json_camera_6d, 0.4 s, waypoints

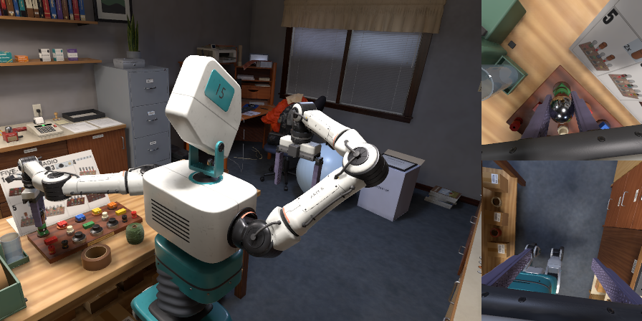R 182 90 1084, -5 93 37, 76 28 -59, 128. L -848 255 1357, -5 93 37, -22 -37 90, 40. Base. Camera 884, 5 -93 -37
{"right": {"position": [0.182, 0.090, 1.084], "rotation": [0.653, -0.251, 0.715, 0.756, 0.281, -0.591], "gripper": 0.128}, "left": {"position": [-0.848, 0.255, 1.357], "rotation": [-0.975, 0.032, -0.220, -0.216, -0.373, 0.903], "gripper": 0.040}, "base": [0.000, 0.000, 0.000]}

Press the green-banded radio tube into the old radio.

{"right": {"position": [0.182, 0.090, 1.084], "rotation": [0.653, -0.251, 0.715, 0.756, 0.281, -0.591], "gripper": 0.128}, "left": {"position": [-0.848, 0.271, 1.364], "rotation": [-0.975, 0.032, -0.220, -0.216, -0.373, 0.903], "gripper": 0.030}, "base": [0.000, 0.000, 0.000]}
